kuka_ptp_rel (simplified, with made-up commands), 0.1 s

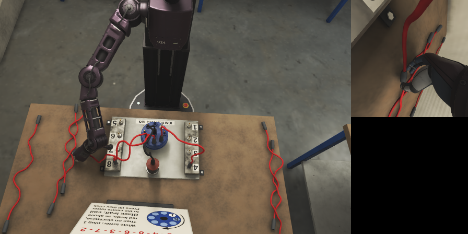R joints 64 33 -97 47 48 -71 42, 527 -384 849, -53 -43 -73, 83 -45 -34, 33, tips 13 17 104, 20 62 105, 6 63 105, -8 34 56, -18 33 50. Torso joints 770. Base. Camera 925 -34 2069, -44 7 -90, -1 100 8

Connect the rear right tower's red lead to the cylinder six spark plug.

PTP_REL {A1 -0.20, A2 -0.21, A3 0.04, A4 -0.35, A5 -0.05, A6 0.19, A7 0.00}
GRIP(33.6)
